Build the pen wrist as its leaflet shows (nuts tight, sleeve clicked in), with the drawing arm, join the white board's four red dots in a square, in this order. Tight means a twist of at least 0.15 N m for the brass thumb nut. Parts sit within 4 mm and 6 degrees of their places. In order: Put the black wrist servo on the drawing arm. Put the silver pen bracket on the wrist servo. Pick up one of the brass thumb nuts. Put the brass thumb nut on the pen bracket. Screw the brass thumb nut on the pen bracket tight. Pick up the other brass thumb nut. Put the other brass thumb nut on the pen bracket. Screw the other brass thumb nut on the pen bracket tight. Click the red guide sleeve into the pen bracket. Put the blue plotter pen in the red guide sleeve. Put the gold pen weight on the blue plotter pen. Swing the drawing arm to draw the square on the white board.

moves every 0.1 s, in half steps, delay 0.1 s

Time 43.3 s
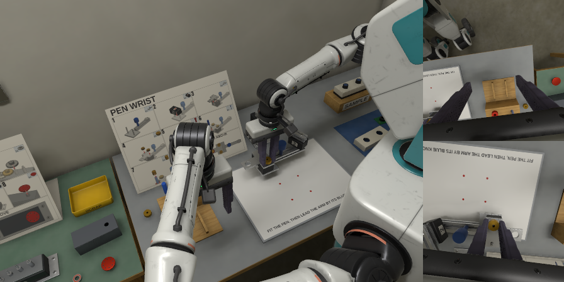C545 R528696416500600500404500473024e594618449 L482669351500600500409500460102e477612278

R499502497499610502500
R499502497499610502500
R499502497500610500500e499480491
R498502499500610500500
R498502499499610502500
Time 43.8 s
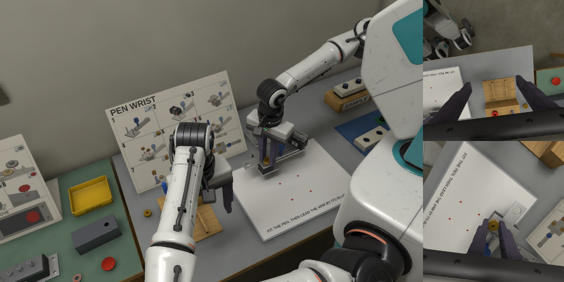C545 R528696416501600500428500570024e594613447 L482669351500600500409500460102e477612278

R498502499499608502500e499476489
R498502499500608500500
R498502499500610500500
R498502499500610500500
R500502500500610500500
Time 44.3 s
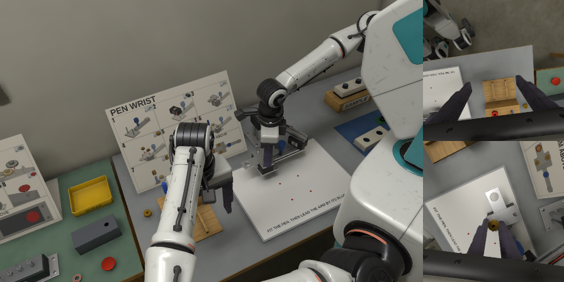C545 R528696416500600500513500599024e594607444 L482669351500600500409500460102e477612277

R500502500500610500500e498472480
R500502500500610500500
R500502500500610500500
R500502500500610500500
R500502500500608500500
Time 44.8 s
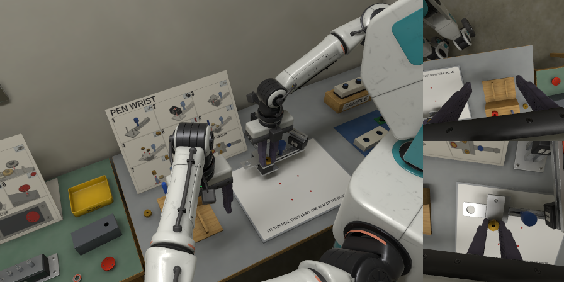C545 R527696416500600500596500528024e593600439 L482669351500600500409500460102e477612277

R502502501501608498500
R502502501501606498512
R502502501500586500500
R502502501500556500500
R502502501501510498500
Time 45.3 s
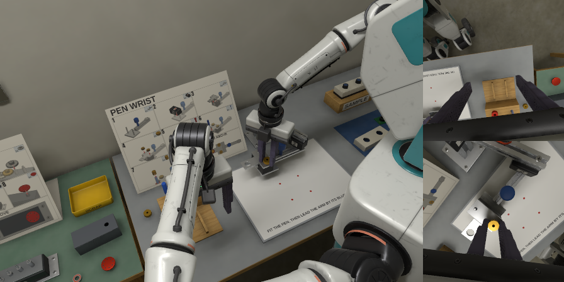C545 R527696416499600500581500442024e592593433 L482669351500600500409500460102e477612278

R499500502501464498500
R497498501500426500500
R500500500500402500500
R500500500500392500500e506522523
R500500500500390500500
